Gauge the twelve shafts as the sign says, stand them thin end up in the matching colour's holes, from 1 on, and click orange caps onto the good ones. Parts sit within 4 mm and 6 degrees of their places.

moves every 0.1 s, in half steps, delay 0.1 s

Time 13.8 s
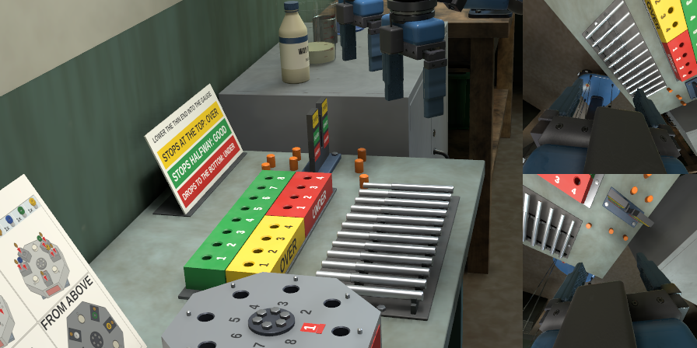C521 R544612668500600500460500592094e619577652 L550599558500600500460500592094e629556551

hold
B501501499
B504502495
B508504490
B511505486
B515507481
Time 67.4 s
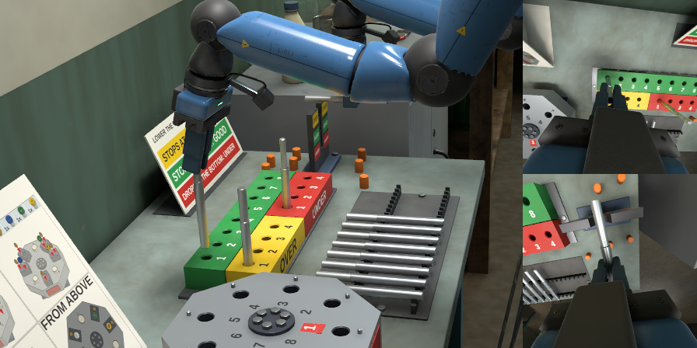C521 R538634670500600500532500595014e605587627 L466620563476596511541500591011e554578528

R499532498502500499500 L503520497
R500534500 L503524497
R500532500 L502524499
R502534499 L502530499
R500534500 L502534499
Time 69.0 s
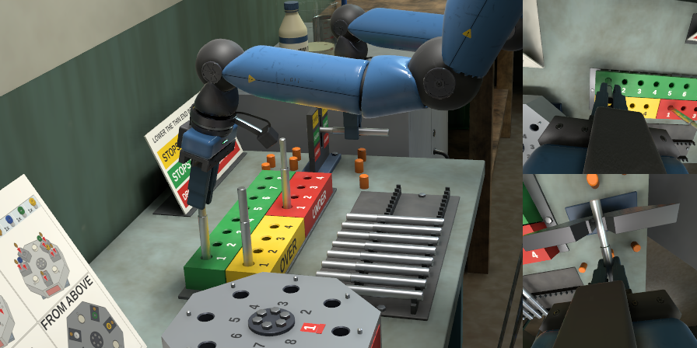C521 R538647670500600501532500595014e605587626 L467634563475596511541500591011e556579528

R499432498 L500498500
R502434487499496504500 L500488500
R501446472499492509500 L502474499
R504464456499488515500 L506454504501500497500
R505478446501482521500 L515440512503502495500
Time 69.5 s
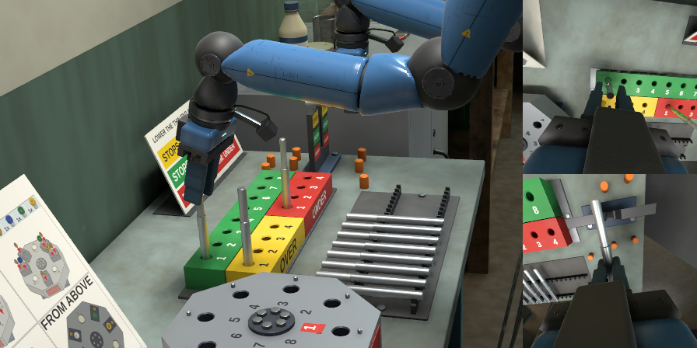C521 R539633665493600500526502596014e610587623 L467628563476596512541499591027e556578528

R505486439500478525500 L532448533508506487500
R504488437499476528500 L552466554514510478500
R502490436499476528500 L563478569516512473500
R496494438499476528500 L568482576518512471500
R488496439499476530500 L570484578518514471500
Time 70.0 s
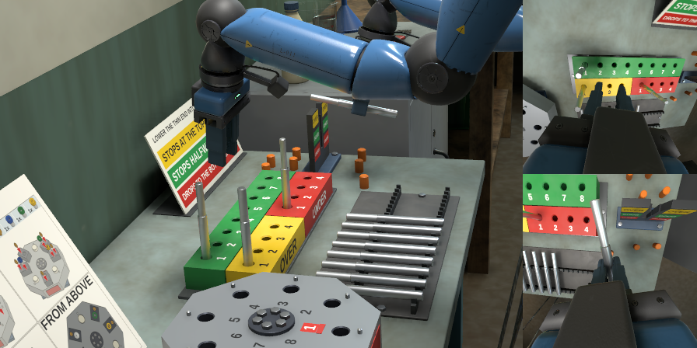C521 R539631647469595496503506600014e627587613 L481619578497597525547480586027e554577531

R484498440498476530500 L572484575520514470500
R482500439499476528500 L572484575519512468500
R479502437499476528500 L572482575519512468500
R477502438499476528500 L572482577520514470500
R478504440499476528500 L570482576520514470500
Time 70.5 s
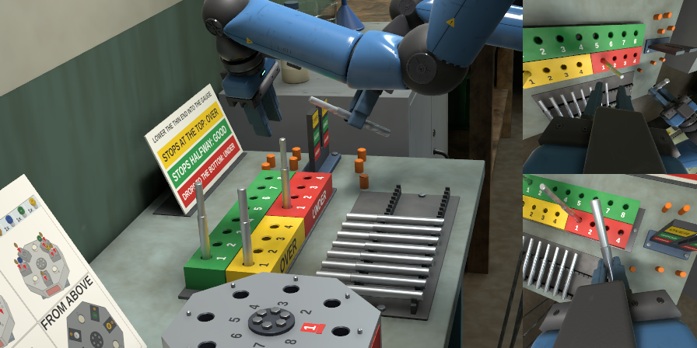C521 R533631631447583485479504598014e639584610 L501614599527588539548453574027e553575536

R478502442499476528500 L563482568518512473500
R480502446498478526500 L555484556515510476500
R485502461498484520500 L536490539509506484500
R492500475500490513500 L517494520506502492500
R496500489500496506500 L506496506
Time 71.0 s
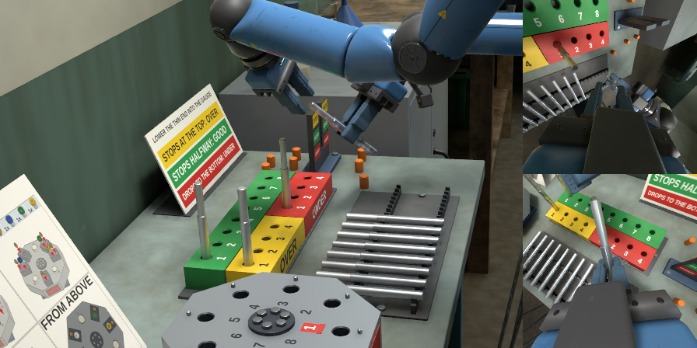C521 R529632618434571475462498593014e644583611 L513611612545576546542436564027e552573541

R498498494
hold
hold
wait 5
L502500499
L505504503
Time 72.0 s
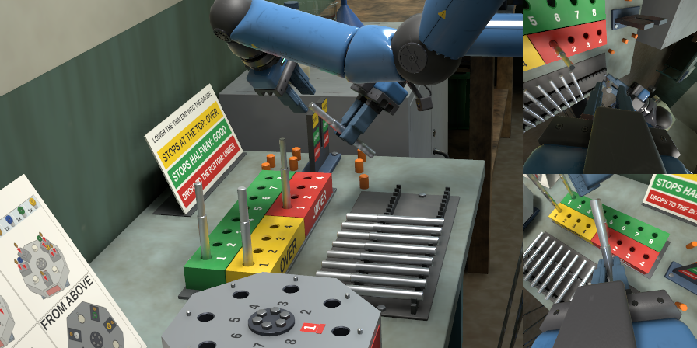C521 R529632618434571474462498593014e644583611 L513611612545576546542436564027e552573541

L509508503
L516516505
L522524509
L525528511500502500500
L524526509
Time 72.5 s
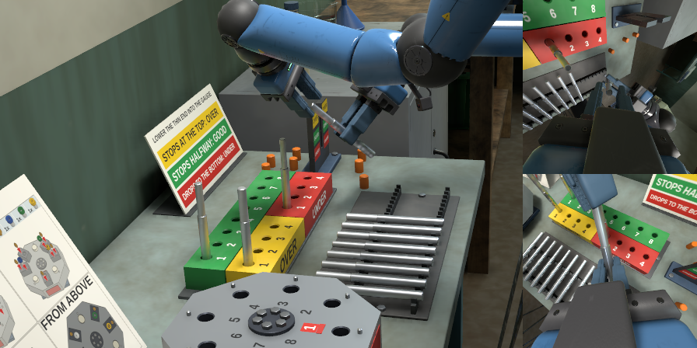C521 R529632618434571474462498593014e644583611 L517615614545576546543436564027e555575541

L517518507
L510510505
hold
L502502499
L500500500499500498481
